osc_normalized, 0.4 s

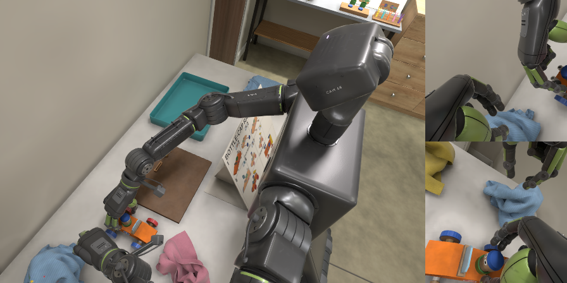R 447 217 98, -2 0 -100, 28 96 -1, 47, tips 15 16 124, 23 78 126, 6 78 125, -9 40 63, -22 40 56. L 444 348 175, 39 13 -91, -88 36 -32, 20, tips 15 -29 125, 24 -64 125, 6 -64 126, -10 -40 66, -22 -39 59. Base. Camera 132 454 963, 17 -60 -78, -91 -40 11

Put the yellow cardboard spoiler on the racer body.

[-0.001, -0.001, 0.100, 0.000, 0.000, 0.000, 0.03, 0.000, 0.000, 0.000, 0.000, 0.000, 0.000, 0.000, 0.000, 0.000, 0.000, 0.002, 0.014, -0.001, 0.000, 0.010, 0.000, 0.000, 0.000, 0.000, 0.000, 0.000, 0.57, 0.000, 0.000, 0.000, 0.000, 0.000, 0.000, 0.000, 0.000, 0.000, 0.000, 0.000, 0.000, 0.000, 0.000, 0.000, 0.000, 0.000, 0.000]
